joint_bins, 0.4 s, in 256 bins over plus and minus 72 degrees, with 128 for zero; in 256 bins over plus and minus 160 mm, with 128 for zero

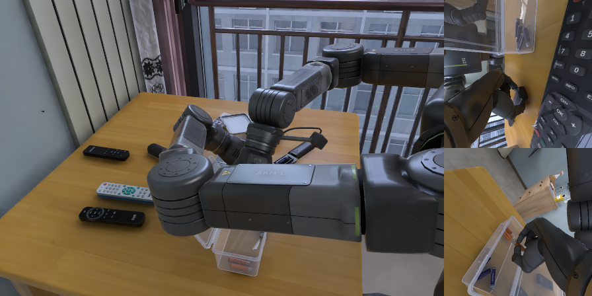R joints 91 -2 -87 93 86 -52 -32, 354 231 71, 21 18 -96, -50 86 5, 0, tips 17 35 106, 18 57 108, 7 44 67, -10 41 59, -22 41 54. L joints 89 28 -94 75 134 -89 -158, 449 50 12, -7 -65 -76, 99 -11 0, 17, tips 12 -26 123, 15 -70 125, 6 -45 63, -10 -43 56, -22 -41 51. Torso joints 173. Base. Camera 51 588 573, 57 -58 -58, -74 -67 -5

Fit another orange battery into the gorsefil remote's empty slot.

136 139 129 146 108 125 176 0 128 128 128 128 128 128 128 128 128 128 128 128 128 128 128 128 128 128 128 128 128 128 5 128 128 128 128 128 128 128 128 128 128 128 128 128 128 128 128 128 128 128
